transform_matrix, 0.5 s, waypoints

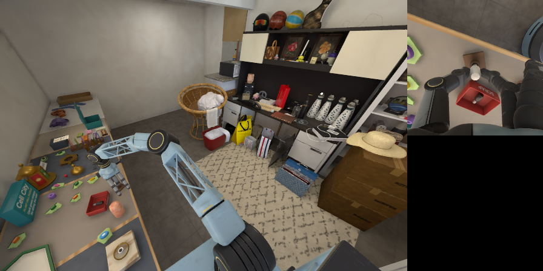R 830 403 69, 0 0 -100, -92 -40 0, 18, tips 0 -22 175, 30 111 168, 0 20 177, -30 112 168. Base. Camera 16 160 893, 71 -41 -58, -50 -87 0
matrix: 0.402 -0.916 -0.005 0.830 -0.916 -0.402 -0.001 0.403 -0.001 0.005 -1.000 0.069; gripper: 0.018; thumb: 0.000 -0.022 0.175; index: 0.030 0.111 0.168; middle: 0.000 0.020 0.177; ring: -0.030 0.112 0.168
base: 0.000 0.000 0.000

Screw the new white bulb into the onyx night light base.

matrix: 0.425 -0.905 -0.004 0.805 -0.905 -0.425 0.000 0.404 -0.002 0.003 -1.000 0.156; gripper: 0.003; thumb: 0.000 -0.008 0.171; index: 0.030 0.108 0.170; middle: 0.000 -0.001 0.169; ring: -0.030 0.101 0.174
